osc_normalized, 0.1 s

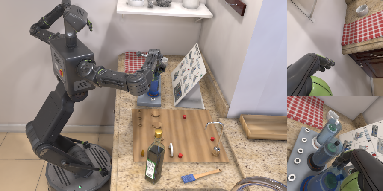R 445 -256 162, -1 0 -100, 84 55 -1, 66, tips 14 6 125, 23 87 126, 6 87 126, -10 41 66, -21 40 59. L 259 404 251, 0 -1 -100, -100 0 0, 96, tips 15 12 123, 21 -106 124, 4 -106 125, -13 -107 122, -28 -104 102. Base. Camera -466 -1403 1022, 48 67 -57, 83 -55 7

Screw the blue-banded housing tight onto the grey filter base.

[0.000, 0.000, 0.000, -0.003, -0.001, 0.267, -0.38, 0.000, 0.000, 0.000, 0.000, 0.000, 0.000, 0.000, 0.000, 0.000, 0.000, 0.000, 0.000, 0.000, 0.000, 0.000, 0.000, 0.000, 0.000, 0.000, 0.000, 0.000, -1.00, 0.000, 0.000, 0.000, 0.000, 0.000, 0.000, 0.000, 0.000, 0.000, 0.000, 0.000, 0.000, 0.000, 0.000, 0.000, 0.000, 0.000, 0.000]
